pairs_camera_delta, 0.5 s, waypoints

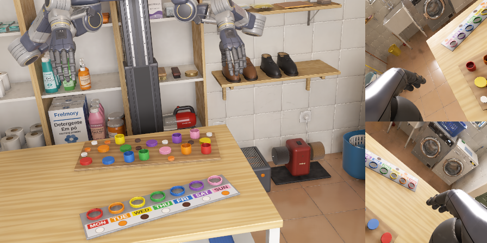R -357 -161 1324, 7 91 40, 19 38 -90, 96, tips 15 -12 123, 21 106 124, 4 106 125, -13 107 122, -28 104 102. L 167 -196 1496, 7 91 40, -19 -39 90, 96, tips 15 12 123, 21 -106 124, 4 -106 125, -13 -107 122, -28 -104 102. Base. Camera 691, -7 -91 -40

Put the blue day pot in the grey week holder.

R: position x=+3 y=+4 z=-4 rotation rx=+0.3 ry=-0.1 rz=+0.1 | L: position x=+2 y=+4 z=-3 rotation rx=+0.2 ry=+0.0 rz=+0.1 | base forward=+55 left=-2 turn_left=+13.3
